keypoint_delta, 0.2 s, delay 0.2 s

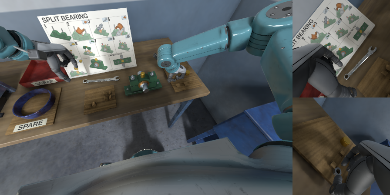R 169 436 392, 0 100 -1, 93 0 37, 15, tips 17 26 106, 17 68 108, 6 44 74. L -293 269 288, 0 100 0, -1 0 -100, 40, tips 16 -9 124, 15 -84 126, 6 -43 74. Base. Camera 449, 0 85 53, 100 0 0

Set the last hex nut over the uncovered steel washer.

R499508501496500499504500502t500501500i500500500m500500500 L500500500500500505500500496t500500500i500500500m500500500 B500500500
